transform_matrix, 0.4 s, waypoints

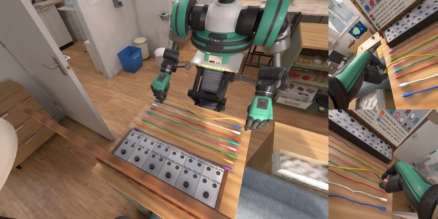R 408 -156 104, 9 1 -100, 99 -12 9, 0, tips 13 37 125, 16 58 126, 6 44 66, -10 42 59, -21 41 53. L 417 243 106, 9 -1 -100, -99 -10 -9, 0, tips 14 -35 124, 16 -56 126, 7 -44 65, -10 -42 58, -22 -41 53. Base. Camera 877 145 635, -57 -37 -73, -46 88 -8
right matrix: 0.121 0.988 0.094 0.408 0.992 -0.123 0.007 -0.156 0.018 0.093 -0.996 0.104; gripper: 0.000; thumb: 0.013 0.037 0.125; index: 0.016 0.058 0.126; middle: 0.006 0.044 0.066; ring: -0.010 0.042 0.059; little: -0.021 0.041 0.053
left matrix: 0.102 -0.990 0.094 0.417 -0.995 -0.103 -0.012 0.243 0.022 -0.092 -0.996 0.106; gripper: 0.000; thumb: 0.014 -0.035 0.124; index: 0.016 -0.056 0.126; middle: 0.007 -0.044 0.065; ring: -0.010 -0.042 0.058; little: -0.022 -0.041 0.053
base: 0.000 0.000 0.000

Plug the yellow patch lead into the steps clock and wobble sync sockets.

right matrix: 0.151 0.987 0.052 0.450 0.947 -0.159 0.278 -0.109 0.283 0.007 -0.959 0.125; thumb: 0.015 0.044 0.122; index: 0.016 0.051 0.124; little: -0.021 0.041 0.054
left matrix: 0.131 -0.990 0.050 0.455 -0.949 -0.140 -0.283 0.258 0.287 -0.011 -0.958 0.126; thumb: 0.015 -0.042 0.122; index: 0.017 -0.049 0.123; middle: 0.007 -0.044 0.066; little: -0.021 -0.041 0.052
